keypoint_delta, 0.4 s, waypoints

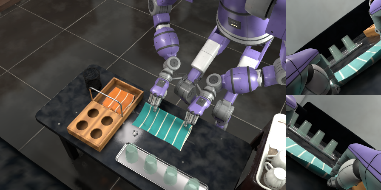R 59 1022 723, -25 85 -46, -41 -52 -75, 0, tips 14 39 125, 17 55 126, 7 44 67, -10 42 59. L 196 1022 638, -31 85 -43, 51 53 68, 0, tips 15 -36 124, 17 -53 125, 7 -44 67, -10 -42 60. Base. Camera 1485, 0 79 62, 100 0 0

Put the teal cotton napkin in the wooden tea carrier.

R500500500506507510495493490t501486499i498513500m500500506r500498506 L500500500507508510492492490t500510500i499485500m500500507r500501506 B500500500
